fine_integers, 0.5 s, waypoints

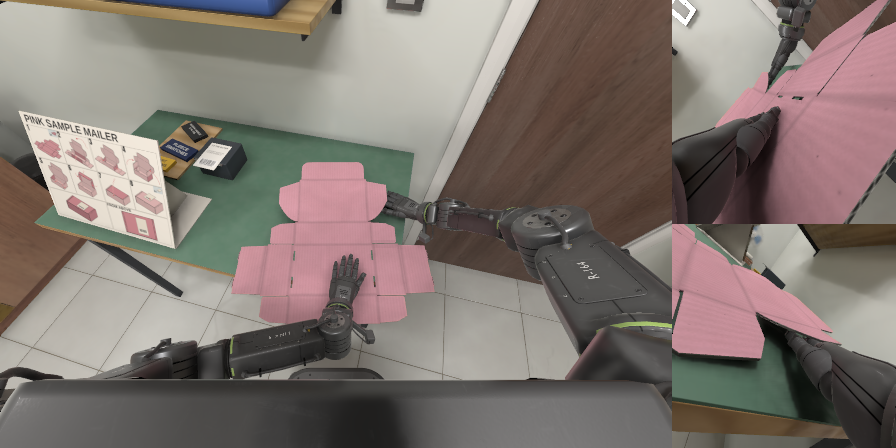R 603 -179 751, 20 26 -94, 63 70 33, 25, tips 47 87 63, 22 120 81, 3 128 86, -15 121 82, -34 104 70. L 367 -30 740, 29 1 -96, -93 22 -28, 28, tips 45 -89 61, 21 -125 76, 3 -133 80, -15 -124 79, -34 -103 72. Base. Head 0 56. Camera 123 -1 1438, 56 0 -83, 0 -100 0
60312,-17858,75086,10659,28160,4907,2469,4690,8709,6277,2243,12045,8143,343,12830,8613,-1455,12124,8212,-3364,10431,7049,36662,-3019,74049,-18024,22603,-2594,2769,4525,-8858,6128,2147,-12451,7617,254,-13323,8001,-1548,-12433,7854,-3370,-10316,7186,0,0,0,13,9803

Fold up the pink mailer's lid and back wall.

58711,-15044,77341,10455,28544,7826,2444,4655,8661,6290,2254,12039,8123,422,12839,8573,-1463,12136,8199,-3347,10497,7021,36374,-2857,73121,-18046,22863,-2015,2505,4825,-8458,6528,2472,-11916,8068,601,-12285,9172,-1433,-11816,8575,-3373,-10313,7189,-1,17,0,5,9801
